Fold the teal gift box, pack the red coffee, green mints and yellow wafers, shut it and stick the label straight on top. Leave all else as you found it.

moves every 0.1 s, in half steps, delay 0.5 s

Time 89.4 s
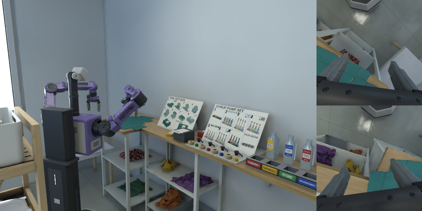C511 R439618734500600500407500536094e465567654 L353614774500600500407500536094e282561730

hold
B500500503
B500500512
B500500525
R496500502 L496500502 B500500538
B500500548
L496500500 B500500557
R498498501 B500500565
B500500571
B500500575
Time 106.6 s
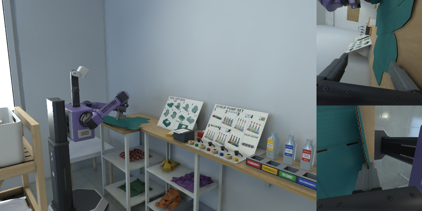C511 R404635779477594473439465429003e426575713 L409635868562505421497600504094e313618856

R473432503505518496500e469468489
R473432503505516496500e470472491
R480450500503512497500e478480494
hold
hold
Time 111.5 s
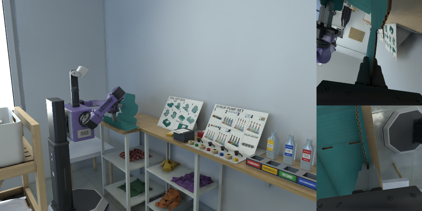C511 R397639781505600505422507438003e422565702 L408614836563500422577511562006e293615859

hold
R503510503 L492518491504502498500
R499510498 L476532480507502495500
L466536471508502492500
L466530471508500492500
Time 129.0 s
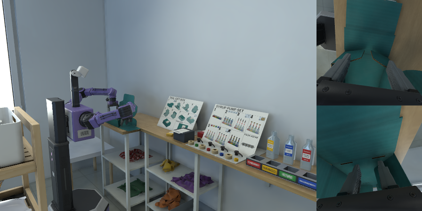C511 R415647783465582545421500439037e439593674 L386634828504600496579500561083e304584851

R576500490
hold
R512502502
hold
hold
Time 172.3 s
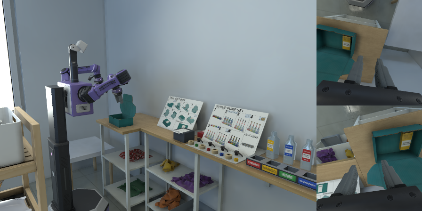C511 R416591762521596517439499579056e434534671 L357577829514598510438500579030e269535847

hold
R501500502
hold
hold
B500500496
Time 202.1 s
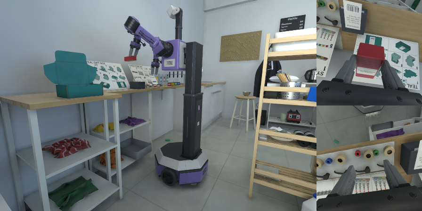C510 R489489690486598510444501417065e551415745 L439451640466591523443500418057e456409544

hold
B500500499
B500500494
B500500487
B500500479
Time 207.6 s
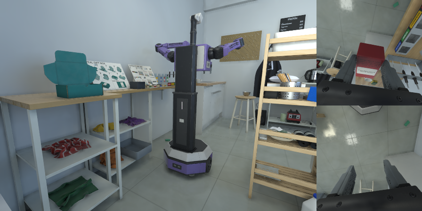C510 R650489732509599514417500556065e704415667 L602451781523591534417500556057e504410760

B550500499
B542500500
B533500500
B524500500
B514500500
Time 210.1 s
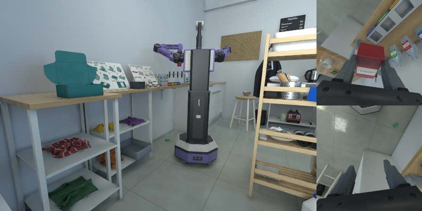C510 R638489800501599517400500508065e719415770 L572451819503591541400500509057e498410761

B500500579
B500500576
B500500572
B500500568
B500500563
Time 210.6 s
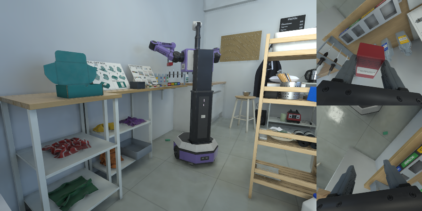C510 R605489802496599516403500474065e688415804 L536451798490591539403500475057e486410714

B500500557
B500500551
R502500502 B500500544
B500500537
L502498502 B500500529
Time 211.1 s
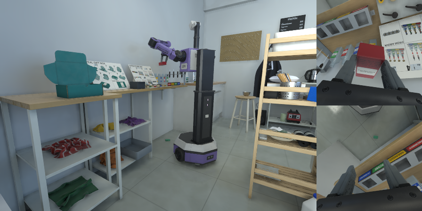C510 R582489797492599515413500452065e665415818 L517451776480591536412500452057e488410686

B500500522
B500500514
R502500502 L502500502 B500500507
B497500508
B490500519
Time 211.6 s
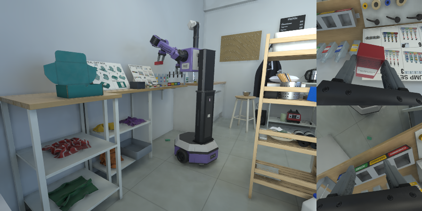C510 R567489790489599513423500437065e642415826 L506451757474591532422500437057e495410660

B483500534
B477499548
R501496490 L503496490 B472499560
L501496492 B469498567
B467498572
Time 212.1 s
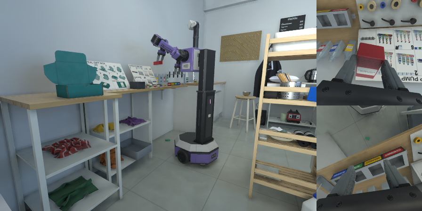C510 R564489788489599512425500434065e638415826 L505451753473591530425500434057e497410656

B466498572
B467498568
B470498563
B475499553
B481499540
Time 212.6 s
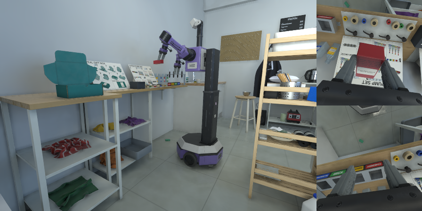C510 R558489762486599510443500418065e621415817 L509451714467591524442500418057e525410618

L497502506 B487499526
B494500512
R499502506 L497500506
L497500506
hold
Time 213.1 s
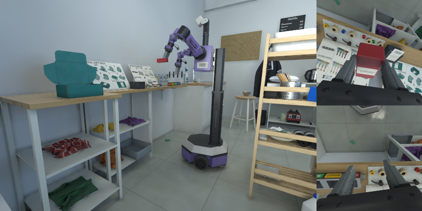C510 R559489739484599507461500408065e609415807 L520450682462591516460500408057e552410593

hold
hold
hold
hold
R500500500
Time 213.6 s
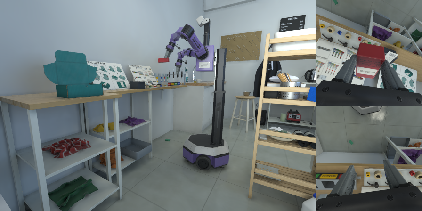C510 R559489737484599506464500407065e607415805 L522451679462591515463500407057e560409588

hold
hold
hold
R500502500 L500502500
R500508500e500508500 L500508500e500508500
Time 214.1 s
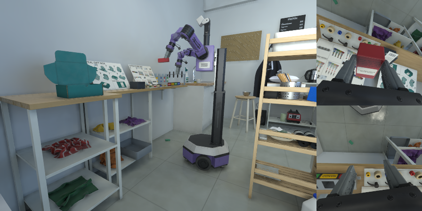C510 R559489737484599506464500407065e607415805 L522451679462591515463500407057e560409589

R500516500e500518500 L500516500e500516500
R500524500e500526500 L502522500e500526500
R500532500e502532500 L502530500e500532500
R500538502e502540500 L500538500e500540500
R500546500e500546500 L500544500e500546500
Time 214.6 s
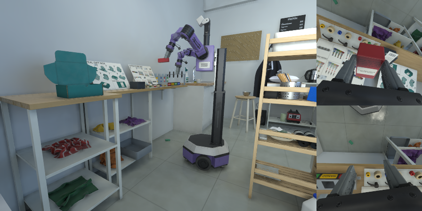C510 R559489736484599506464500407065e607415805 L522451678462591515463500407057e560410589

R500552500e500550500 L500550500e500548500
R500560500e498552500 L500558500e500552500
R502560500e498554500 L500560500e500554500
R502556500e500554500 L502556500e498554500
R502552500e500552500 L502552500e500552500
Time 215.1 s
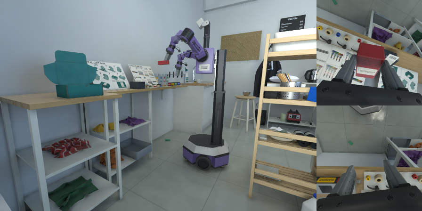C510 R559497737484599506464500407065e607423805 L522459678462591515463500407057e560418589

R500550500e500550500 L502548500e500550500
R500550500e500550500 L500548500e500548500
R500546500e500548500 L500544500e500548500
R500546500e500548500 L500546500e500548500
R500546500e502546500 L500546500e500548500
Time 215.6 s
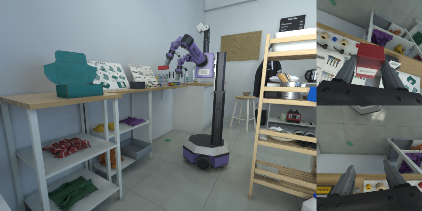C510 R559509736484599506464500407065e606433805 L522471678462591515463500407057e560427588

R500548500e500548500 L500548500e500548500
R500548500e500548500 L500546500e500548500
R500546500e500548500 L502546500e500548500
R500546500e500548500 L502546500e500548500
R502546500e500548500 L502546500e500546500
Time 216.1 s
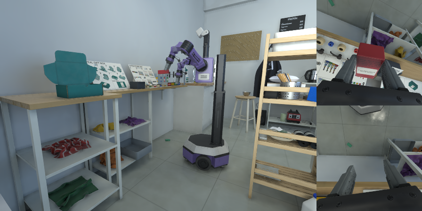C510 R559520736484599506464500407065e606444805 L522482678462591515463500407057e560439588

R502546500e500546500 L500544500e500546500
R500546500e500546500 L500544500e500546500
R500546500e500546500 L500546500e500546500
R500546500e500546500 L500546500e500546500
R500546500e500546500 L500546500e500546500
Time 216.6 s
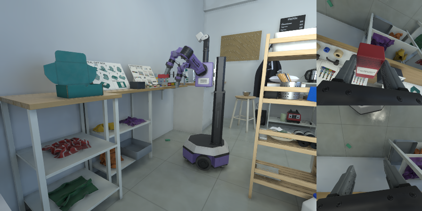C510 R559531736484599506464500407065e606455805 L522493678462591515463500407057e560450588

R500544500e502544500 L500542502e500544502
R500546500e500548500 L500546502e500546500
R502548500e500548500 L500546500e500548500
R502548500e500548500 L502546500e500548500
R500546500e502546500 L502544500e502548500
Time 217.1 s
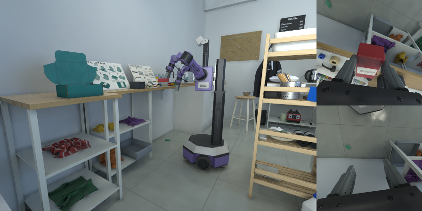C510 R559542736484599506464500407065e606466805 L522504678462591515463500407057e560460588

R500550500e500550500 L502550500e500550500
R500550502e500550500 L500548500e500550500
R500550500e500550500 L500548500e500550500
R500548500e500550500 L500548500e500550500
R500548500e500550500 L500548500e500548500
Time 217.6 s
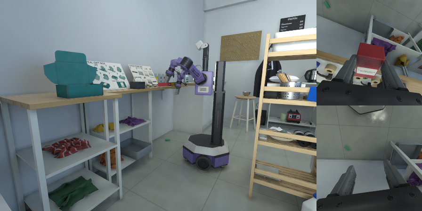C510 R559554736484599506464500407065e606479805 L522516679462591515463500407057e560473588

R500546500e500548500 L500546500e500548500
R500548500e500548500 L500546500e500548500
R502548500e500548500 L500548500e500548500
R502548500e500548500 L500548500e500548500
R500546500e500546500 L502546500e500546500
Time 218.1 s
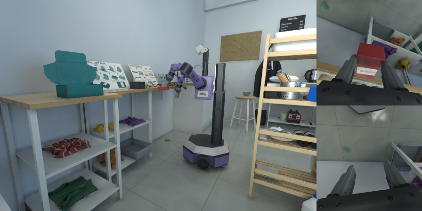C510 R559565736484599506464500407065e606490805 L522527679462591515463500407057e560485588

R500544500e500546500 L502544500e500546500
R500544500e500546500 L500544500e500546500
R500546500e502546500 L500544500e500546500
R500542500e502546500 L500540500e502546500
R500536500e504544500 L500534500e502544502
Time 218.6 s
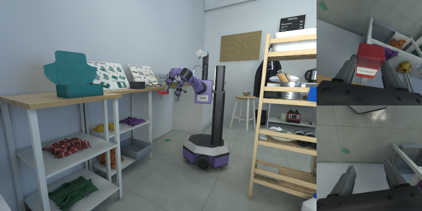C510 R559576736484599506464500407065e606501805 L522538679462591515463500407057e560496588

R500528500e504536500 L500528500e502536502
R500520500e502524500 L500520500e500524500
R500512500e500512500 L500512500e500512500
hold
hold
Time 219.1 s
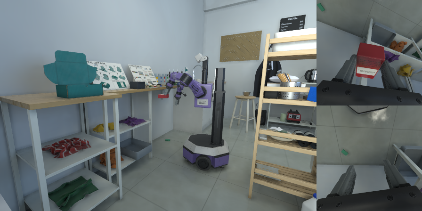C510 R559586736484599506464500407065e607511805 L522548678462591515463500407057e560506589

hold
hold
R500504500 L502502500
R500510500e500510500 L500510500e500510500
R500520500e500520500 L500518500e500520500
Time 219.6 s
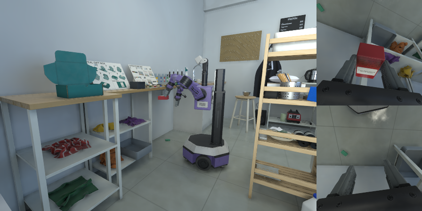C510 R559589736484599506464500407065e607515805 L522551679462591515463500407057e560509589

R500528500e502530500 L500528500e500530500
R500536500e502538500 L500534500e500538500
R500544500e500546500 L500544500e500546500
R500552500e500550500 L500552500e500550500
R500560500e498554500 L500560500e498554498
R500562500e496554500 L500560500e498554498
R502556500e498552500 L502554500e500550498
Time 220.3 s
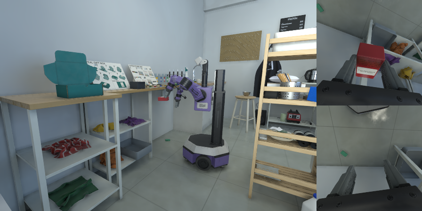C510 R559594736484599506464500407065e607519805 L522556679462591515463500407057e560514589

R502550500e500548500 L502548500e500548500
R502548500e500548500 L502546500e500548500
R500546500e500548500 L500544500e500546500
R500544500e500546500 L500544500e500546500
R500542500e502544500 L500542500e500544500
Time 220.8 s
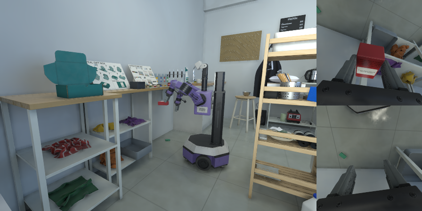C510 R559607736484599506464500407065e606531805 L522569678462591515463500407057e560526588

R500546500e500546500 L500546500e500546500
R500548500e500548500 L500548500e500546500
R500548500e500548500 L500546500e500546500
R500546500e500546500 L500544500e500546500
R500546500e500546500 L500544500e500546500
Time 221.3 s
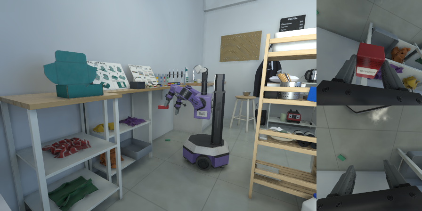C510 R559617736484599506464500407065e606542805 L522579678462591515463500407057e560537588

R500546500e500546500 L500546500e500546500
R500546500e502546500 L502546500e500546500
R500544500e502546500 L502544500e500546500
R500544500e502546500 L500544500e500546500
R500548500e500548500 L500546500e500548500
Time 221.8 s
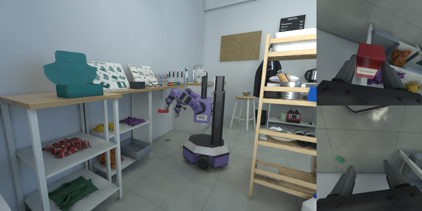C510 R559628736484599506464500407065e606553805 L522590678462591515463500407057e560547588

R500548500e500548500 L500546500e500548500
R500548500e500548500 L500548500e500548500
R500546500e502546500 L500544500e500546500
R500546500e502548500 L500546500e500548500
R500550500e500550500 L500548500e500550500
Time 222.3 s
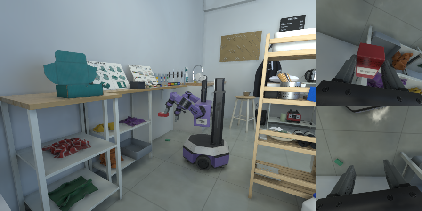C510 R559639736484599506464500407065e606563805 L522601678462591515463500407057e560558588

R500548500e500550500 L500548500e500550500
R500548500e500550500 L500548500e500548500
R500548500e500548500 L502548500e500548500
R502548500e500548500 L502546500e500548500
R502548500e500548500 L500546500e500548500
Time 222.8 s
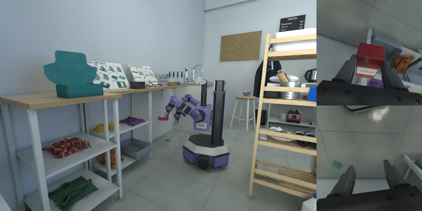C510 R559650736484599506464500407065e606574805 L522612678462591515463500407057e560569588

R500546500e502548500 L500544500e500546500
R500542500e502546500 L500542500e500546502
R500536500e504544500 L500536500e502544502
R500528500e504534500 L500526500e502536502
R500518500e502522500 L500518500e500522500
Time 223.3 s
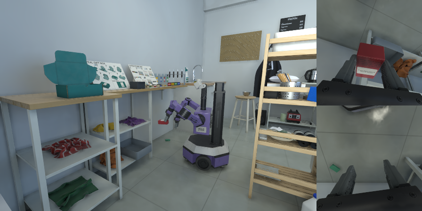C510 R559660736484599506464500407065e606583805 L522622678462591515463500407057e560578588

hold
R500504500
hold
hold
hold
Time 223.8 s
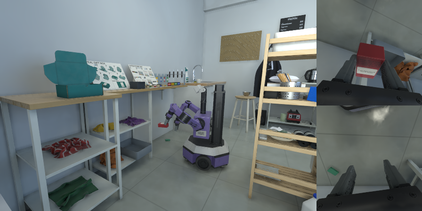C510 R559668736484599506464500407065e607594805 L522630678462591515463500407057e560588589

R491526549500492502510
R482552596500484504500e557560563
R477572629501480506500e578584576
R476574635501480506500
R476574635501480506500
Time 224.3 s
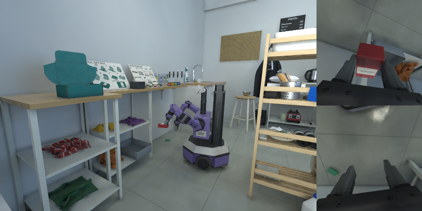C510 R559669736484599506464500407065e607595805 L522631678462591515463500407057e560589589

R476574637503480506500
R476574637503478506500
R476574637503478506500e567552523
R476574637501478508500
R476574637501480508500
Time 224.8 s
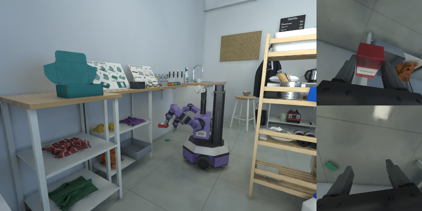C510 R554681759480598504476499403075e619607816 L522631678462591515463500407057e560589588

R474572637503480508500
R474572637503480506500
R474572637503478506500
R474572637501478508500e483536496
R474572637501478508500e475544492
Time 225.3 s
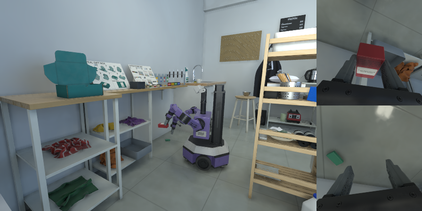C510 R549698790476597500493498400075e634619823 L522631678462591515463500407057e560589588

R477568629501482508500
R483546588503488506500
R490520543
hold
hold
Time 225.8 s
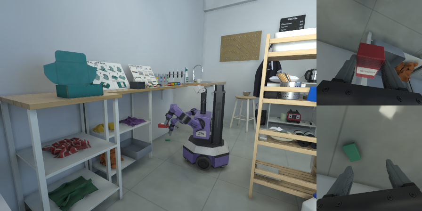C510 R543715821472596496510499400075e635626823 L522631678462591515463500407057e560589588

hold
R489534493500500498500
R481568488502502496500
R478586486501502494500
R483576492
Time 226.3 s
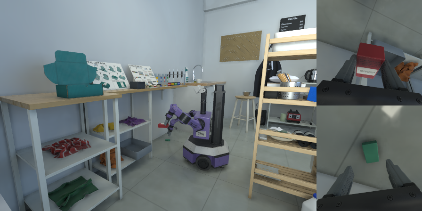C510 R540723835470595495517500401075e630632821 L522631678462591515463500407057e560590589

R491562495
R498552498
R500532500
hold
hold
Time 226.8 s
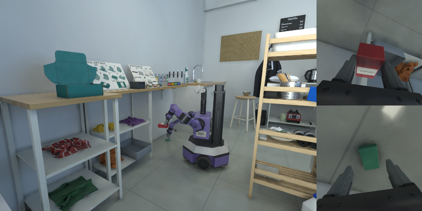C510 R537734833472596495516500401075e623636819 L522631678462591515463500407057e560590589

hold
R500500500500500500460
R500500500500500500460
R500500500500500500460
R500500500500500500460
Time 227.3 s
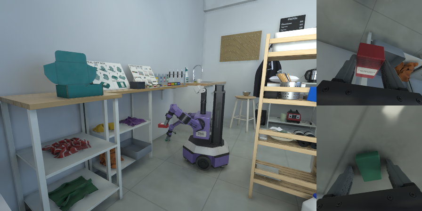C510 R537742833473596496516500401075e618642815 L522631678462591515463500407057e560590589

R500500500500500500490
R500500500500500500490
R500500500500500500490
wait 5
R502484500
R506458499e524478516
R514432495e541460526
R523416486500502500500e551450531
R527414471498506498500e555446529
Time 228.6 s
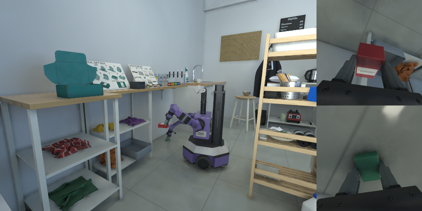C510 R537742833473596496516500401044e618642815 L522631678462591515463500407057e560590589

R528414455498508498500e553448523
R526422435498510496500e550456517
R524430415500514496500
R522436403500516496500
R522436397500516496500
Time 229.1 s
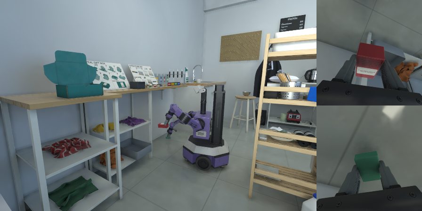C510 R540728831472596497514501401044e627633820 L522631678462591515463500407057e560590589

R521438395498516496500
R521440395497516494500
R519440393497516494500e492482499
R519438393499516494500
R519440393500516496500
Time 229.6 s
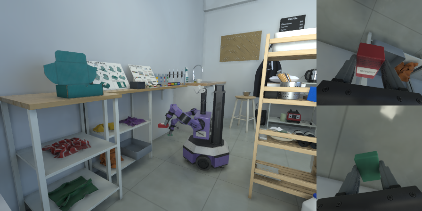C510 R546712812474597499504500400044e636624823 L522631678462591515463500407057e560590589

R520438395500518496500
R520440395500518496500
R520438395500516496500
R519440393500516496500e448458479
R521438393498516496500e445454473
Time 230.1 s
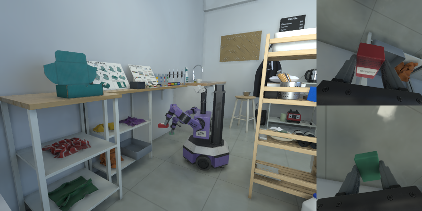C510 R550699791477597501492499400044e636620823 L522631678462591515463500407057e560589589

R521438395498516496500e440452466
R520438395500516496500e435442458
R520440395500516496500e435440450
R520440395500516496500e438436442
R518450416498514496500e455444448
